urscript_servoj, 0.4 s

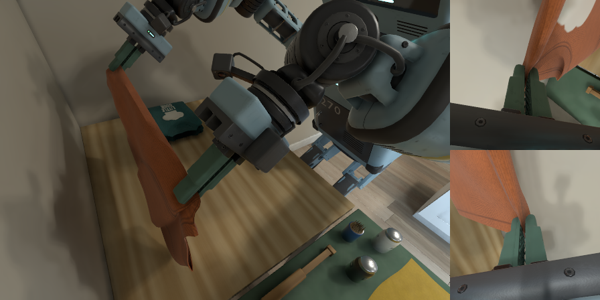R joints 156 17 -125 60 -79 48 -50, 778 -164 335, 75 6 -66, 65 6 75, 4. L joints 140 30 -89 73 67 -73 -39, 743 217 335, 75 6 -66, -66 -7 -75, 4. Torso joints 354. Base. Camera 784 356 536, -38 -63 -68, -89 45 8
servoj([2.7162, 0.2908, -2.1740, 1.0499, -1.3825, 0.8329, -0.8799]) # right
rq_move(246) # right
servoj([2.4480, 0.5250, -1.5526, 1.2783, 1.1615, -1.2691, -0.6759]) # left
rq_move(247) # left
set_torso([0.354])
set_base([0.000, 0.000, 0.0000])

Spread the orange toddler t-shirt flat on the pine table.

servoj([2.6964, 0.3816, -2.0844, 1.2032, -1.5172, 0.8902, -0.7877]) # right
rq_move(254) # right
servoj([2.4379, 0.5777, -1.5590, 1.4046, 1.1658, -1.3072, -0.6076]) # left
rq_move(252) # left
